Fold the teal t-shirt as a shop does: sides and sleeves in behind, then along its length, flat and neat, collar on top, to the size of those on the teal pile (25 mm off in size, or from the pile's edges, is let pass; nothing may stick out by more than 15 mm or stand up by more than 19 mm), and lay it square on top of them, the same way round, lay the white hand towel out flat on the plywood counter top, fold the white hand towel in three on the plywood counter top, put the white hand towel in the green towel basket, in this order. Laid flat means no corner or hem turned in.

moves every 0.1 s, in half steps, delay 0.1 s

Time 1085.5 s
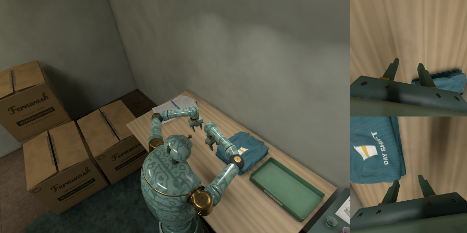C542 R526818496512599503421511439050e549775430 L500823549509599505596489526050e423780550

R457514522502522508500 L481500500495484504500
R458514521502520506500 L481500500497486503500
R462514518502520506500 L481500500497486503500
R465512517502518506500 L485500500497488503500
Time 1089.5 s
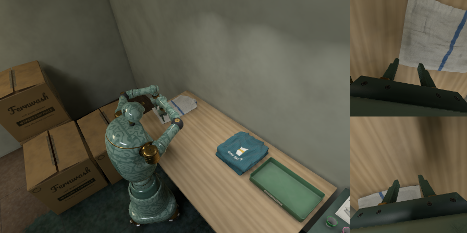C542 R432823594505600502410505458050e460776528 L412823640505600502590495543050e338779638

B495542501
B495539501
B495537501
B496534501
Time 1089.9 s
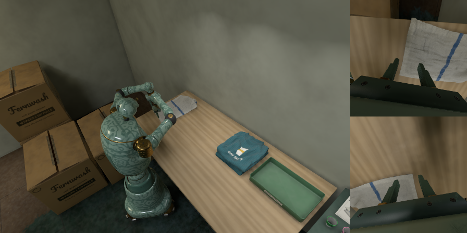C542 R420823607505600502410505457050e448776541 L400823653505600502590495543050e326779652

B496531501
B496527500
B497524500
B498521501
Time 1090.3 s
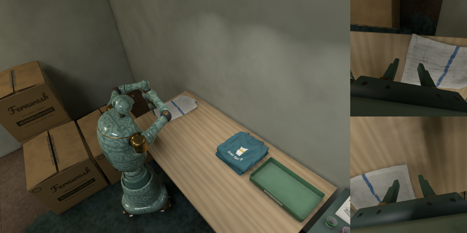C542 R412823616505600502410505457050e440776550 L391823662505600502590495543050e317779661

B498517501
B498513500
B499509500
B499505500
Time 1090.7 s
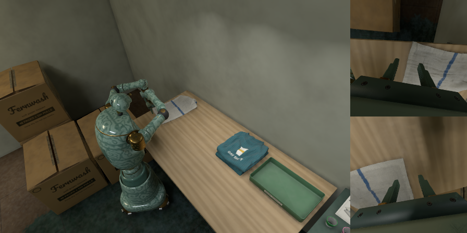C542 R407823621505600502410505457050e436776555 L387823667505600502590495543050e313779665

R501500497
hold
hold
hold
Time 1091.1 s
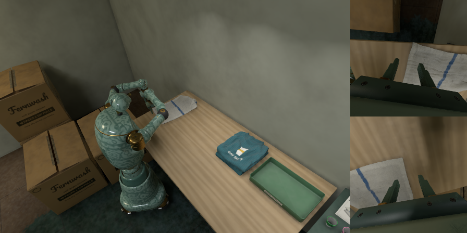C542 R407823621505600502410505457050e436777555 L387823667505600502590495543050e313779666

hold
R506516500 L504516501
R516536504 L511536503
R521550506 L516548504
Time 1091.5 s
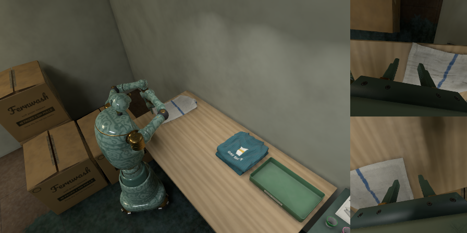C542 R409827622505600502410505457050e436779555 L388827668505600502590495544050e314781666

R521554506 L516552504
R521556506 L516554504
R521558506 L516556504
R518558505 L514556504
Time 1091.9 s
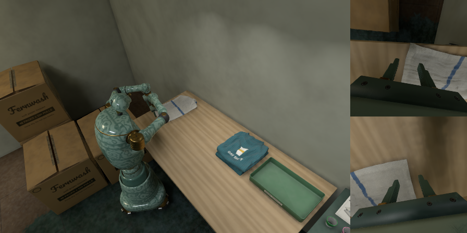C542 R414840623505600502410505457050e435788554 L392839669505600502590495544050e317786665

R518554503502498499500 L512554505
R513550502 L509550501
R507544502 L504544501
R502538499500500500500 L502536499
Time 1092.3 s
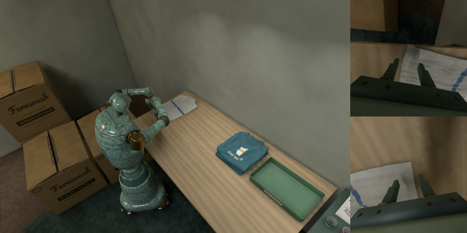C542 R417851624505600502410505456050e434795553 L394851670505600502590495544050e319791665

R499532498 L499532498
R500526500 L499526498
R498522501 L499520498
R498516501 L500514500
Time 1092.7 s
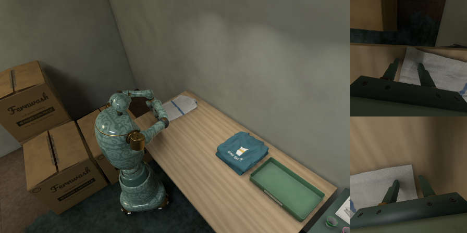C542 R417858624505600502410505456050e432798553 L394857669505600502590495544050e320794664

R499510498 L498512501
R499504498
L499500498
hold
hold
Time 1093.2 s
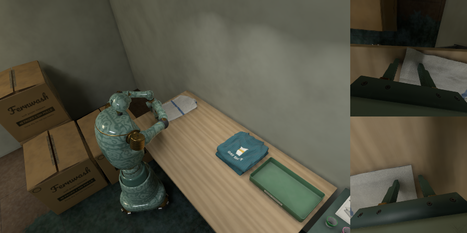C542 R417859624505600502410505456050e432799553 L394859669505600502590494544050e320795664

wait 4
R499500498 L501502497
R499502498
R500502500
hold
hold
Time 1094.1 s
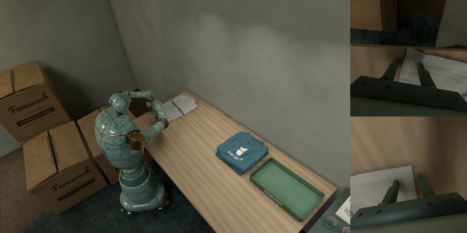C542 R417860624505600502410505456050e432799553 L394859669505600502590494544050e320795664

hold
R500502500
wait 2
R499502498500500500497 L500502500500500500497
hold
L499500498501500502497
L497502499499500503497
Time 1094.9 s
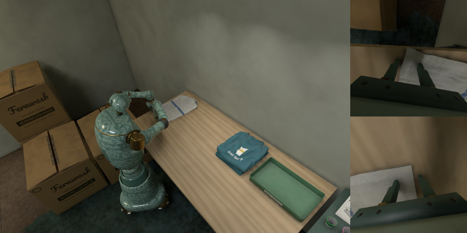C542 R417860624505600503410506456050e432799553 L394859669505600503590494544046e320795664

L497502499498500501497
R500502500500500500497 L498502501500500500497
L498502501500500500497
R499502498499500503497 L499502498501500502497
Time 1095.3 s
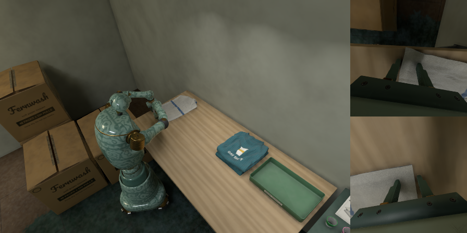C542 R417860624506600503410506456044e432799553 L394859669505600502590494544041e320795664

hold
R497502499500500500497 L499502498498500501497
R497502499500500500500
R497502499499500503497 L498502501500500500497
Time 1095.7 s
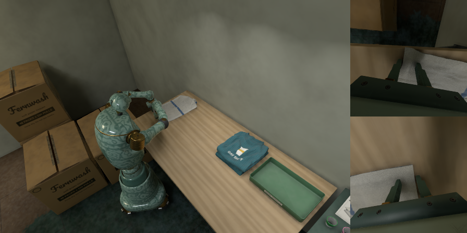C542 R417860624506600503410506456039e432799553 L395859669505600502590494544036e320795664

hold
R497502499500500500497 L497502499501500502497
hold
R499502498500500500497 L497502499498500501497
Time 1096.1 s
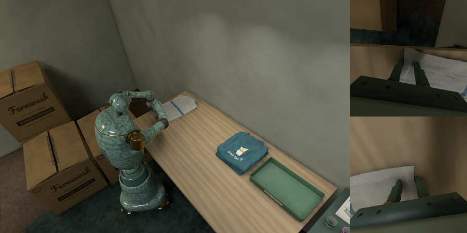C542 R417860624506600503410506456034e432799553 L394859669505600503590494544031e320795664

hold
R498502501499500503497 L498502501500500500497
hold
R497502499500500500497 L498502501501500502497
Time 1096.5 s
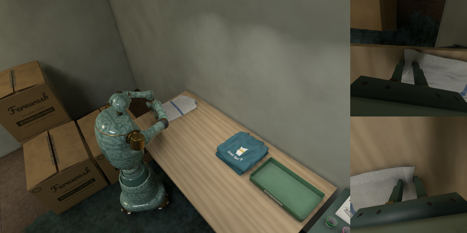C542 R417860624505600502410506456029e432799553 L394859669506600502590494544025e320795664

R497502499500500500500
R499502498499500503497 L499502498500500500497
hold
R497502499500500500497 L497502499498500501497
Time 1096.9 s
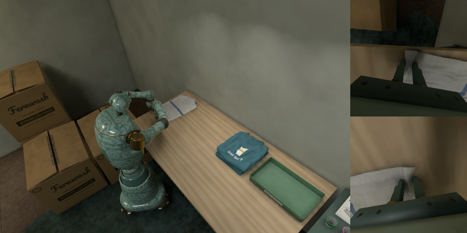C542 R417860624505600502410505456023e432799553 L394859669506600503590494544020e320795664

hold
R499502498500500500497 L498502501501500502497
hold
R500502500499500503497 L500502500500500500497
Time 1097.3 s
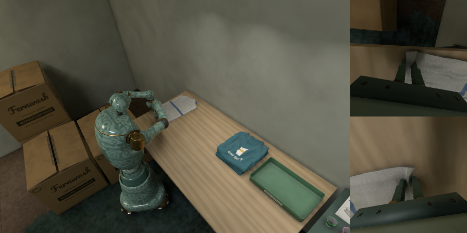C542 R417860624505600503410506456018e432799553 L394859669505600503590494544015e320795664

hold
R497502499500500500497 L497502499500500500497
hold
R497502499500500500497 L498502501499500503497
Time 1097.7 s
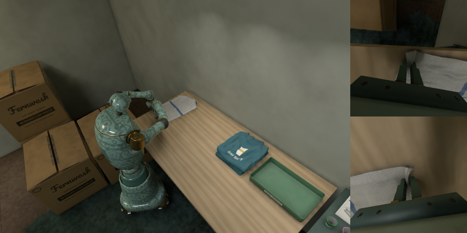C542 R417860624505600503410506456013e432799553 L394859669506600503590494544010e320795664

hold
R500504500500500500497
hold
hold
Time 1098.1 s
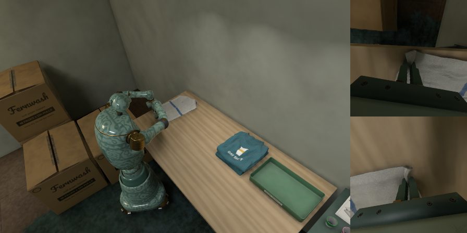C542 R417860624506600503410506456006e432799553 L394859669505600502590495544008e320795664

hold
R499502498499500503497
hold
hold
hold
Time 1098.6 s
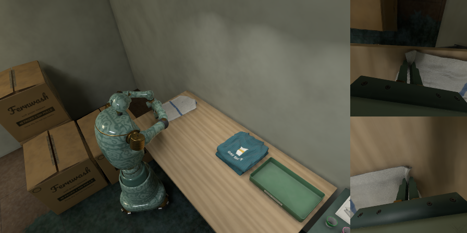C542 R417860624505600502410505456005e432799553 L394859669505600502590495544008e320795664

hold
R498504501500500500506
hold
R499502498500500500506
hold
R500504500
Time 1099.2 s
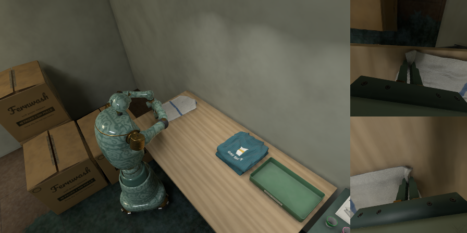C542 R417860624505600503410506456005e432799553 L394859669505600502590495544008e320795664

hold
hold
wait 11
R503494501502500499504 L500494500501498497497
R508482504501498497500 L500484500503498497504
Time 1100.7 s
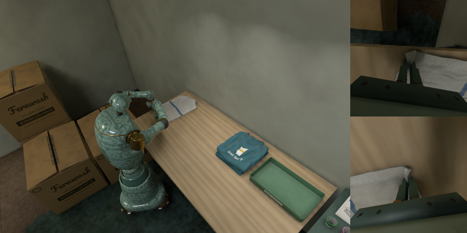C542 R417859624505600503410506456005e432799553 L394859669505600502590495544008e320795664

R509474503501496496500 L502476499503496495500
R509472503503496495500 L502472499503496495504
R512468505505496494500 L504468501503496495500
R514466504503496495500 L506466500503496495500
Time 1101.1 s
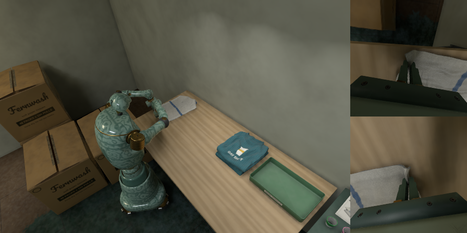C542 R419854625508600505412509454005e434796553 L395853669508600504588491546007e318792664

R516464504503494495500 L508464500505496494500
R515460502503494495500 L508462498505494494500
R519458500504494492500 L508458500505494494500
R521456502504494492500 L510456499502494493500
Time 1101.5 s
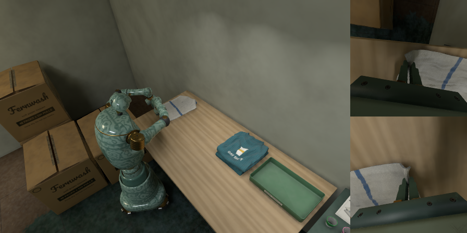C542 R423846626512599507414514451005e437791552 L397845669512599508586485549006e317789665

R520452502504494492500 L514452498504494492500
R521448502504494492500 L516450497505494494500
R526444502504494492500 L518446497504494492500
R526442502504494492500 L518442498504494492500
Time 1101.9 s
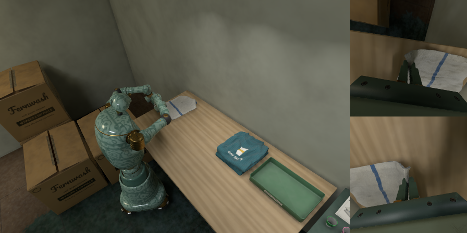C542 R428835626517598511418520447005e440785551 L400835669517598511582480553006e318786666

R526438502506494492500 L518440498506494492500
R529436499507494489500 L520436496507496489500
R534432496510498484500 L527432492510498484500
R537426493513500481500 L534426489513498481500
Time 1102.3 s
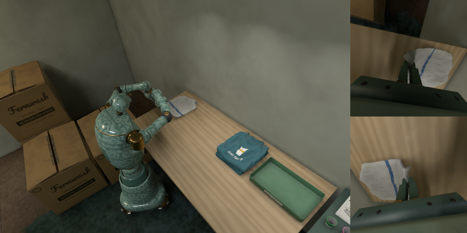C542 R434821627523596517422529445005e444777549 L404821669524596517578471555006e321782666

R544422486514500479500 L541422485514500479500
R549420483514500479500 L547418483514500479500
R552414480514500479500 L552414480516500478500
R554412477514500479500 L556412478516500478504
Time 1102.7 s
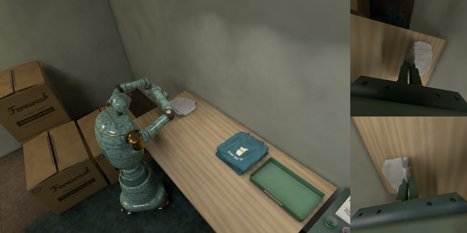C542 R444803624538588527428547449005e451767542 L414803665538588527572453551006e327777666

R556410477514500479500 L558408478516500478500
R556406477516500478500 L560406477516500478500
R554408477516500476500 L556406478516500478500
R552408480516500476500 L552406480516500476500
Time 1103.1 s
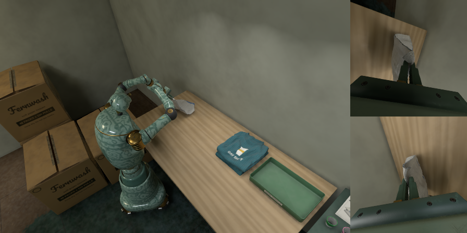C542 R456783619551577537437563456005e456759534 L427783660551577537563437545006e339770665

R548406481516502478500 L548406481516502476500
R547408483516502478500e511480474 L547408483516502478500
R545406484516500476500e509484476 L547408483516500478500
R545406484516500476500 L547406483516500476500
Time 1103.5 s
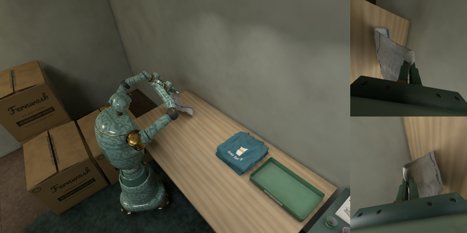C542 R467763615563563545448578464005e458754527 L437763657563563545552422536006e349763661

R543408484516500478500 L543406484516500476500
R541408485516500478500 L541408485516500478500
R541408485516500476500 L540408486516500478500
R538410488514500479500 L538410486516500476500
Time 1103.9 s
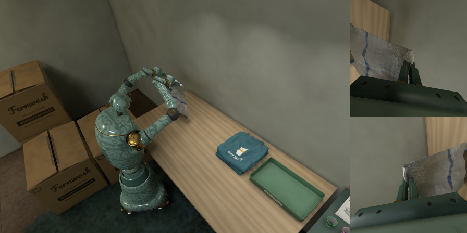C542 R477742611573546551462589474005e460749522 L447742653572547551538411527005e358757656

R536410489514500479500 L536410489516500476500
R532414490516500478500 L532414490516500478500e526470475
R529416491516500478500 L528414489516500478500
R525416492514500479500 L524418490515502481500
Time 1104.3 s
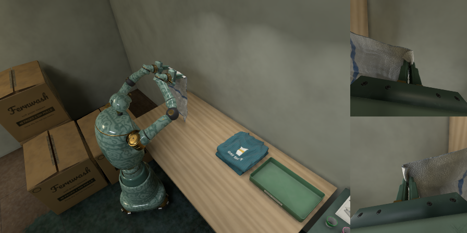C542 R485723609578528555477596484005e459745520 L455723651578528556523404516005e364750651

R524420495515500481500 L524420495515502481500
R524422495515500481500 L524420495514500479500
R522424495513500481500 L521424493513500481500
R519426494513500481500 L519426494513500481500
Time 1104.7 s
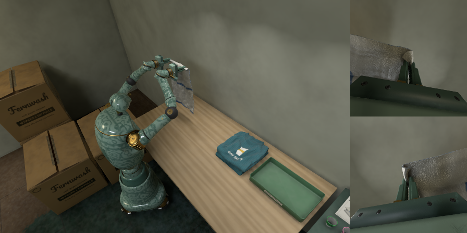C542 R490706608581511557491599494005e457742519 L461706650581511557509401506005e368745645

R515428495514500483500 L517430495513500481500
R515434495512500484500 L515432495512500484500
R515434495512500484500 L515436495512500484500
R515438495512500484500 L513438496512500484500
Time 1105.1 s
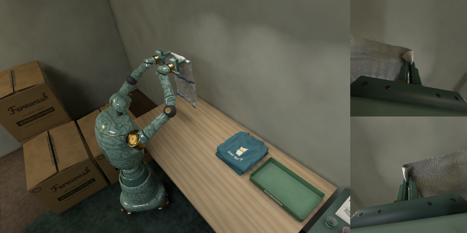C542 R495690607582496557503600502005e455738520 L465690649581496558497400498005e371740639

R511442496510500484500 L512442498510500486500
R510444499509500487500e484478503 L510444497510500486500
R508448498509500487500 L508450498509500487500
R506452498509500487500 L508452498509500487500
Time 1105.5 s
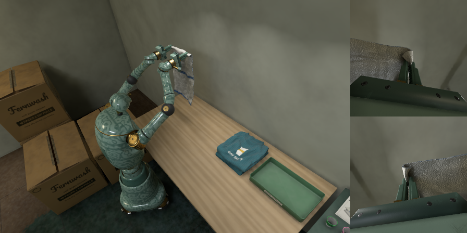C542 R498678607581484556513599509005e452733521 L468678648580483557487401490005e373736634

R506456500509500489500 L508454498509500489500
R506460498508500491500 L504460499507500489500
R501476497 L499476498
R497492499501498497500 L499492498501500497504
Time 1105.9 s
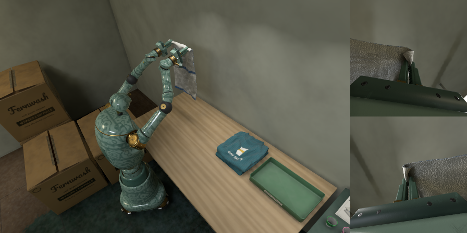C542 R499669606579475555520597514005e449731523 L469669648579474556479403485005e375733630

hold
hold
R499498498 L497498499
hold
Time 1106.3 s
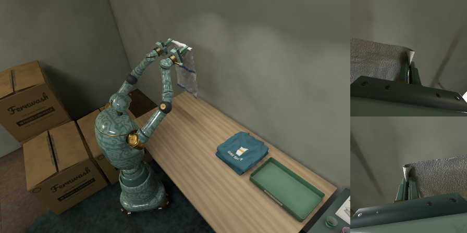C542 R499669607579475556521597515005e449731522 L470669648579474556479403485005e375733630

hold
hold
hold
hold
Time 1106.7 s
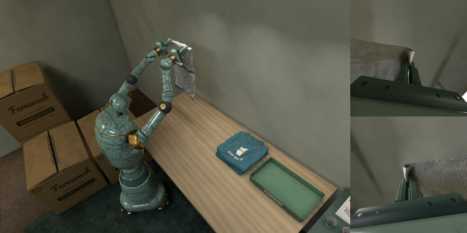C542 R499669606579475556520597515005e449731522 L470669648579474556479403485005e375733630

hold
hold
hold
hold
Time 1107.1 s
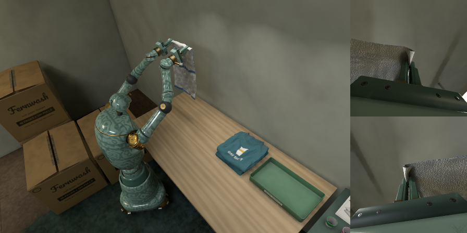C542 R499669606579475556520597515005e449731522 L470669648579474556479403485005e375733630

hold
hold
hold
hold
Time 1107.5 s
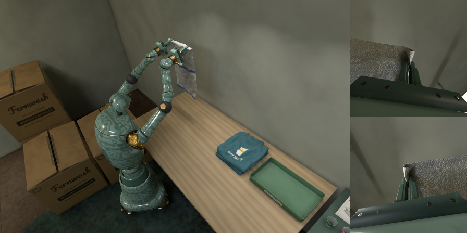C542 R499669606579475556521597515005e449731522 L470669648579474556479403485005e375733630

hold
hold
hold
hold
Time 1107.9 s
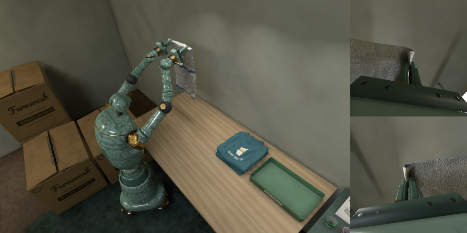C542 R499669606579475556520597515005e449731522 L470669648579474556479403485005e375733630

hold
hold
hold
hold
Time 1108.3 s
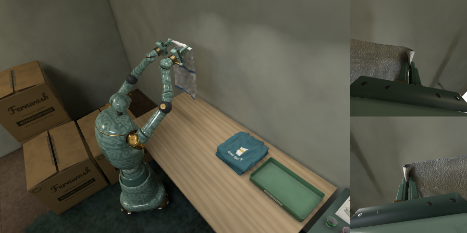C542 R499669606579475556521597515005e449731522 L470669648579474556479403485005e375733630

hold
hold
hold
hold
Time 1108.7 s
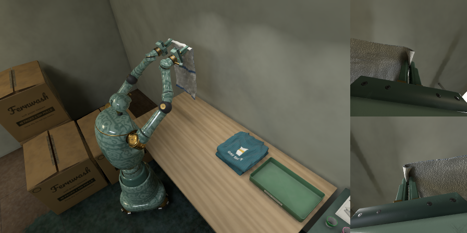C542 R499669606579475556520597515005e449731522 L470669648579474556479403485005e375733630

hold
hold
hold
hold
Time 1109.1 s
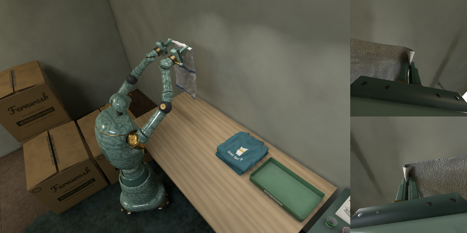C542 R499669606579475556520597515005e449731522 L470669648579474556479403485005e375733630

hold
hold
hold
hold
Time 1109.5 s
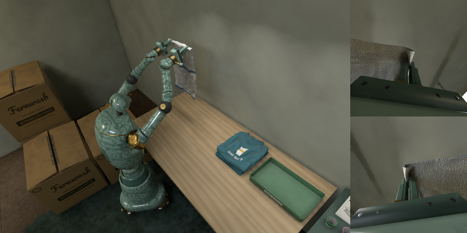C542 R499669606579475556520597515005e449731522 L470669648579474556479403485005e375733630

B503495500
B507487500
B511479500
B515474500
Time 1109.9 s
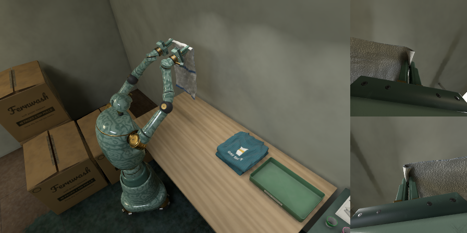C542 R504669604579475556521597515005e455731520 L474669646579474556479403485005e380733627

R503500495502500499500 B517471500
R498498501 B516471501
B514475501
B510482500
